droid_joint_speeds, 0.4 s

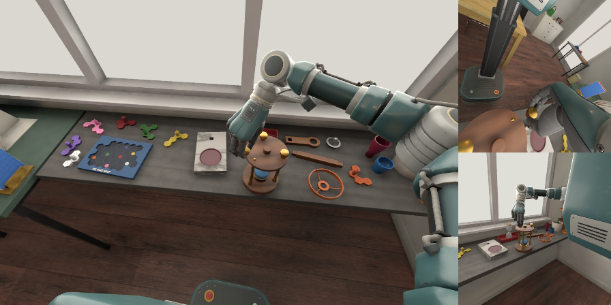R joints 86 25 -89 83 123 -86 -88, 470 26 221, 0 2 -100, -81 58 1, 19, tips 15 29 124, 24 63 125, 6 63 125, -10 42 56, -22 42 51. Torso joints 708. Base. Camera 128 11 661, 59 11 -80, 18 -98 0

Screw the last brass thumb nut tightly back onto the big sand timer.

[0.14, -0.05, -0.13, -0.12, 0.09, -0.39, -0.61, 0.96, 0.000, 0.000, 0.000, 0.000, 0.000, 0.000, 0.000, 0.000, 0.000, 0.000, 0.000, 0.000, 0.000, 0.000, 0.000, -0.022, 0.000, 0.000, 0.000]
